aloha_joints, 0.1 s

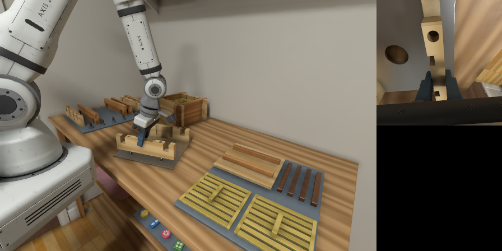R joints 34 27 137 29 29 -154, 352 -135 75, -1 29 -96, -100 -4 0, 19. Torso joints 546. Base. Camera -182 -508 413, 87 31 -39, 35 -94 2
[0.599, 0.479, 2.385, 0.508, 0.510, -2.686, 0.18, 0.546, 0.000, 0.000, 0.000]

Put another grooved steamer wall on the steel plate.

[0.599, 0.510, 2.386, 0.541, 0.481, -2.717, 0.00, 0.546, 0.000, 0.000, -0.001]
